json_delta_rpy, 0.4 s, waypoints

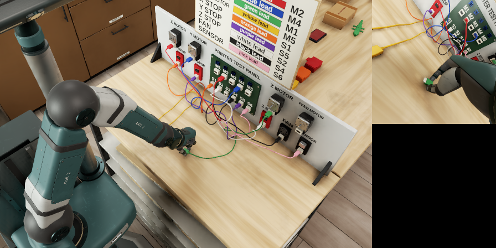R 53 479 15, 9 1 -100, -11 99 0, 4, tips 12 32 125, 16 59 125, 7 45 64. Base. Camera 536 20 1009, -45 43 -78, 69 72 -1

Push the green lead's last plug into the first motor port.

{"arm": {"position": {"x": 3.5, "y": 5.2, "z": -6.2}, "rotation": {"roll": -1.6, "pitch": 12.1, "yaw": -18.2}, "grip": 0.00, "thumb": {"thumb_x": 4.0, "thumb_y": 5.6, "thumb_z": -1.0}, "index": {"index_x": 0.9, "index_y": -3.4, "index_z": -0.8}, "middle": {"middle_x": 0.0, "middle_y": -0.3, "middle_z": 3.0}}, "base": {"forward": 0.2, "left": 0.0, "turn_left": 0.0}}
